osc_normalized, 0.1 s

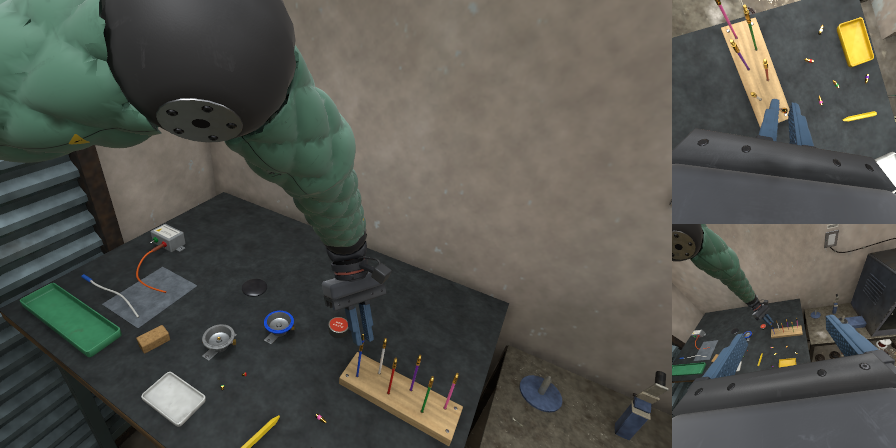R 637 -121 560, 53 78 -34, 83 -55 5, 110. L 788 342 143, 18 -46 -87, -94 -35 0, 15. Camera 648 -154 727, 12 83 -54, 99 -11 6

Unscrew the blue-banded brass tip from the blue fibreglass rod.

[0.000, 0.001, 0.000, 0.000, 0.000, 0.000, -1.00, -0.002, 0.002, 0.001, 0.001, 0.001, -0.358, 0.73]
